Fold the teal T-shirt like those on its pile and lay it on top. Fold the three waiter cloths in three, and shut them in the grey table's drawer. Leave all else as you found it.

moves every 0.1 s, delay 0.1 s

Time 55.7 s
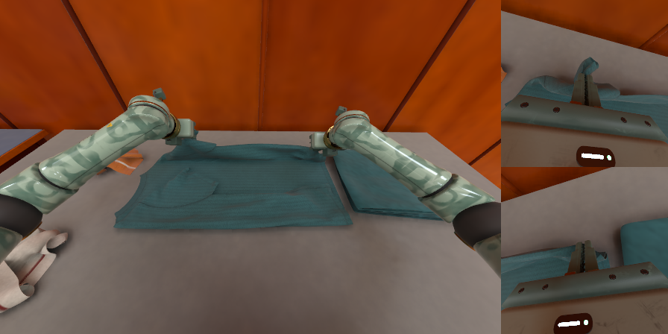C545 R561599366500577564600500499004e606569274 L446583363501569572600500498003e393565277 E500545

R501504488504500500500 L499511477501500500500
R501505489504500500500 L499514479502500500500
R501505490504500500500 L499516480
R500505491503500500500 L499516482501500500500
R500505492503500500500 L499515485
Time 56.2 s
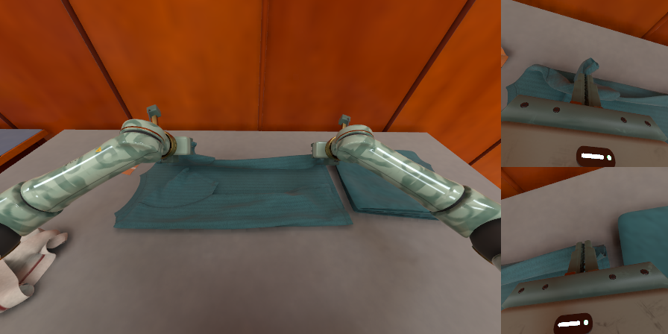C545 R562601360501572569600500499004e611571269 L446589352502567574600500498003e387569269 E500545

R501504493 L499513487
R501505494502500500500 L499512488
R501504495 L499512489e495502493
R500504495501500500500 L499511490e496501494
R500503496501500500500 L500511492e497502495
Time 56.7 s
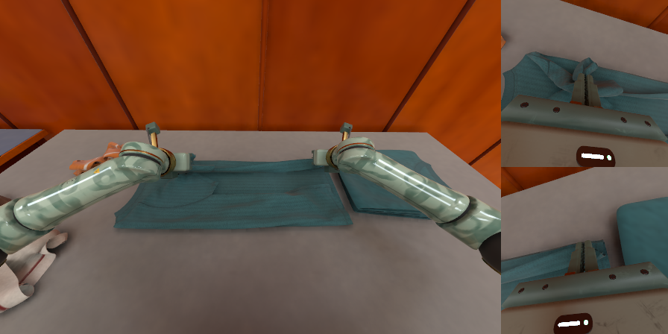C545 R562604357501570572600500499004e612573266 L445596345501567574600500498003e384571265 E500545

R501503496 L500510493
R501503497501500500500 L500509494
R500503498 L499508494
R500503498 L499508495
R500502498 L499507496
